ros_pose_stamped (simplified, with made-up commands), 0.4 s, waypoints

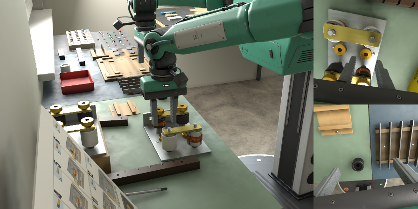R 497 -135 121, 0 0 -100, 0 -100 0, 110. L 567 188 73, 0 0 -100, 100 -10 0, 40. Base. Camera 879 964 504, -32 -85 -42, -93 37 -3
right_pose: {position: {x: 0.4970, y: -0.1346, z: 0.1210}, orientation: {x: -1.000, y: 0.000, z: -0.002, w: 0.002}}
right_gripper: {position: 0.1100}
left_pose: {position: {x: 0.5673, y: 0.1885, z: 0.0733}, orientation: {x: -0.741, y: -0.671, z: -0.001, w: 0.000}}
left_gripper: {position: 0.0399}
base: {forward: 0.0000, left: 0.0000, turn_left: 0.000}

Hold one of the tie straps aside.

right_pose: {position: {x: 0.4969, y: -0.1349, z: 0.1206}, orientation: {x: -1.000, y: 0.000, z: -0.002, w: 0.002}}
left_pose: {position: {x: 0.5580, y: 0.2056, z: 0.1212}, orientation: {x: -0.902, y: -0.432, z: -0.001, w: -0.001}}
base: {forward: 0.0000, left: -0.0001, turn_left: 0.000}
